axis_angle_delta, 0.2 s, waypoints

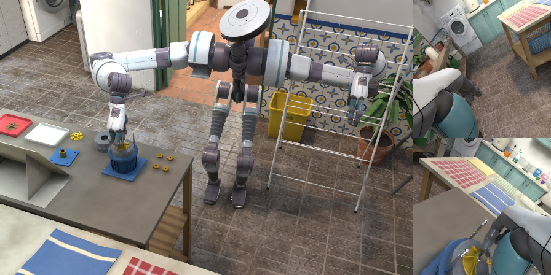R 707 -419 146, 0 0 -100, 100 1 0, 10, tips 24 35 133, 27 75 136, 9 56 78. L 416 527 258, 0 0 -100, -100 0 0, 119, tips 21 14 152, 30 -130 154, 6 -130 154. Base. Camera 1956 128 1253, -77 -11 -63, -17 98 4

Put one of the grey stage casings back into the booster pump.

right gripper: 2.0; thumb: 0.0 -0.7 0.0; index: -0.1 1.0 -0.1; middle: 0.0 -0.2 0.9
left position: 0.0 0.0 0.0
base: 0.0 0.0 0.0
